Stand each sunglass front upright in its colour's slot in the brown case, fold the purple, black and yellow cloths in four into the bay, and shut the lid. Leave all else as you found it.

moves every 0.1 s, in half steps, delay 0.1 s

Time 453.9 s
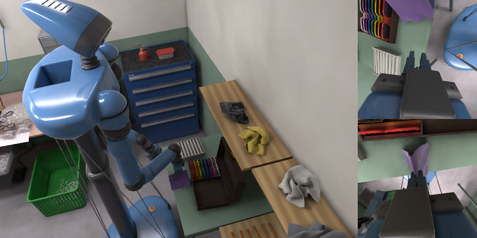C541 R464842507500600500525500403006e416769445 L441850537556581482417552479018e344755561

R500470500
R502472500
R502476500
R500480500
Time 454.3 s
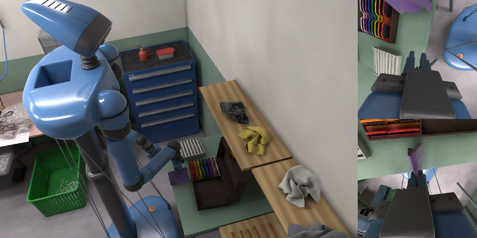C541 R464836507500600500525500403006e416769444 L440850537556581482417552479018e344755561

R500488500
hold
hold
hold
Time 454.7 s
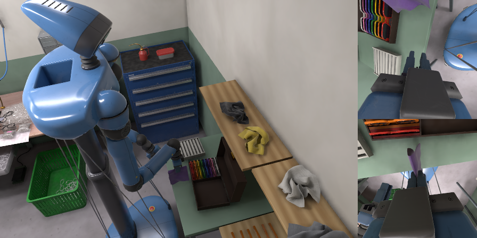C541 R464834507500600500525500403006e416769444 L440850537556581482417552479018e344755561

hold
hold
hold
hold
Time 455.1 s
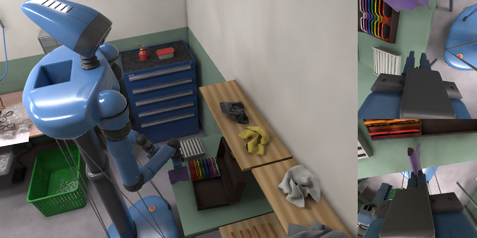C541 R464834507500600500525500403006e416769444 L440850537556581482417552479018e344755561

hold
hold
hold
hold
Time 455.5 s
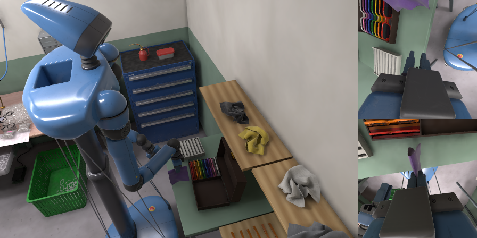C541 R464834507500600500525500403006e416769444 L440850537556581482417552479018e344755561

hold
hold
hold
hold
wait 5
